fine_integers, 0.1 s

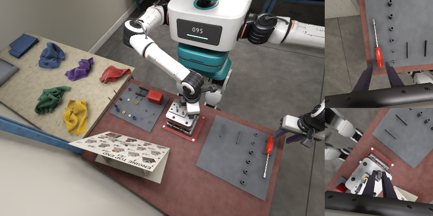R 425 94 177, 0 0 -100, 87 50 0, 20. L 342 507 121, 0 0 -100, 5 -100 0, 44. Base. Camera 724 209 866, -35 -34 -88, -47 87 -15
42455,9437,17744,15704,27190,15,1958,34199,50679,12149,31395,819,22,4386,0,0,0

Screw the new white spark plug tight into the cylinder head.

42281,9480,17748,15793,27208,-15,3457,34184,50674,12166,31391,817,31,4386,4,8,2
